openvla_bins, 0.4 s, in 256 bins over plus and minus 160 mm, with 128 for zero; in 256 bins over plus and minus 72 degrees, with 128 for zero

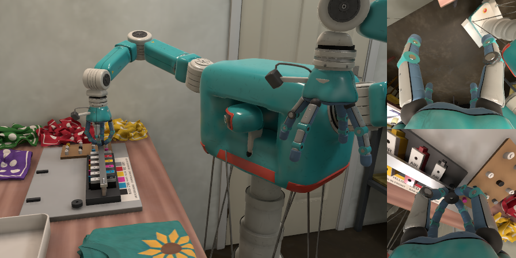R -320 42 1164, -3 96 29, -7 -29 95, 21, tips 0 -17 123, 17 0 123, 0 18 122, -17 0 123. L 210 27 558, -3 96 29, -64 -24 73, 126, tips 0 73 123, 73 0 123, 0 -73 123, -73 0 123. Base. Camera 488, 3 -95 -30

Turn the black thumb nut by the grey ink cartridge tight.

128 128 128 125 210 154 12 128 129 128 127 128 127 128 127 127 129 128 127 128 128 128 128 128 128 255 128 128 128 128 128 128 128 128 128 128 128 128 128 128 128
